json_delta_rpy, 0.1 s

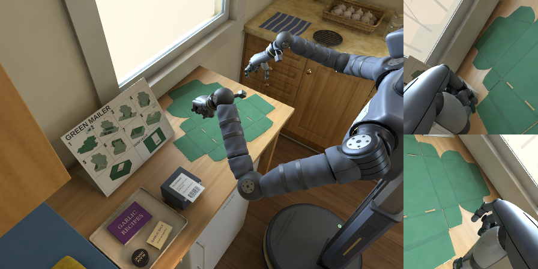R 606 -206 1044, -6 -2 -100, 91 41 -6, 51, tips 15 -1 124, 15 87 122, 6 44 75, -10 40 67, -22 39 59. L 642 181 1070, 11 11 -99, -90 43 -5, 0, tips 21 -44 80, 17 -48 125, 6 -44 74, -10 -40 66, -23 -39 60. Base. Camera 146 882 1957, 38 -53 -76, -81 -58 0

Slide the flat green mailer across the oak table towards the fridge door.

{"right": {"position": {"x": 6.6, "y": -1.8, "z": -17.8}, "rotation": {"roll": -0.3, "pitch": 0.6, "yaw": 0.1}, "grip": 0.39, "thumb": {"thumb_x": 0.0, "thumb_y": 4.1, "thumb_z": -6.2}, "index": {"index_x": 0.5, "index_y": -3.1, "index_z": -2.3}}, "left": {"position": {"x": 25.0, "y": -0.3, "z": -9.1}, "rotation": {"roll": 2.1, "pitch": -2.5, "yaw": 0.2}}}
